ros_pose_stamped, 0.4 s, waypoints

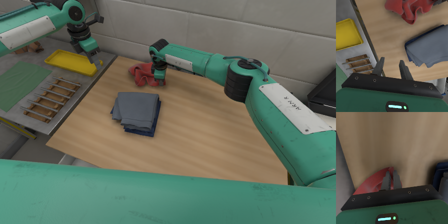R 705 93 815, 6 1 -100, -100 4 -6, 8. L 624 356 992, 0 0 -100, -65 -76 0, 44. Base. Head 5 57. Camera 125 9 1438, 54 5 -84, 9 -100 0
right_pose: {position: {x: 0.7049, y: 0.0926, z: 0.8149}, orientation: {x: -0.692, y: 0.721, z: -0.017, w: 0.026}}
right_gripper: {position: 0.0082}
left_pose: {position: {x: 0.6244, y: 0.3558, z: 0.9919}, orientation: {x: -0.938, y: 0.346, z: -0.001, w: 0.000}}
left_gripper: {position: 0.0436}
base: {forward: 0.0000, left: 0.0000, turn_left: 0.000}
head: {pan: 0.086, tilt: 0.996}

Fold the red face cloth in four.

right_pose: {position: {x: 0.7033, y: 0.0859, z: 0.8268}, orientation: {x: -0.711, y: 0.703, z: -0.004, w: 0.012}}
right_gripper: {position: 0.0068}
left_pose: {position: {x: 0.6252, y: 0.3559, z: 0.9913}, orientation: {x: -0.938, y: 0.346, z: -0.001, w: 0.000}}
base: {forward: 0.0002, left: 0.0000, turn_left: 0.000}
